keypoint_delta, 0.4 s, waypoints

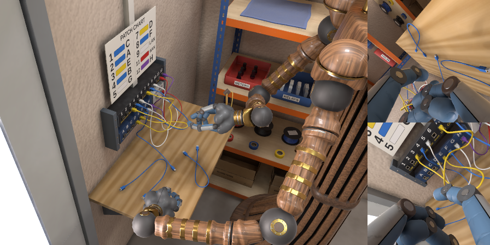R 87 915 1054, -90 34 26, 30 94 -19, 0, tips 0 21 148, 25 0 179, 0 -25 104, -25 0 179. L 1 1118 827, 27 52 81, -16 86 -49, 0, tips 0 -21 146, 15 0 179, 0 25 104, -14 0 179. Base. Camera 1254, 3 66 75, 100 -5 0

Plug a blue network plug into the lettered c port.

R507575524521535522524532517t500505495i500500500m500499507r500500500 L500500500t500495496i500501501m500501506r500500500 B500500500
